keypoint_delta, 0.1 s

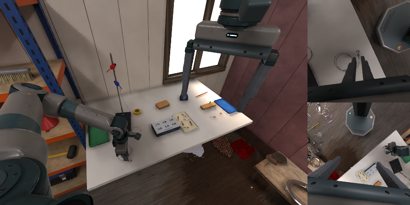R 147 205 272, 0 100 0, -88 0 47, 128. L -156 706 385, 0 100 0, 7 0 -100, 17. Camera 756, 0 63 78, 100 0 0

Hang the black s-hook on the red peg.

R500500500500500500500500500 L500507500
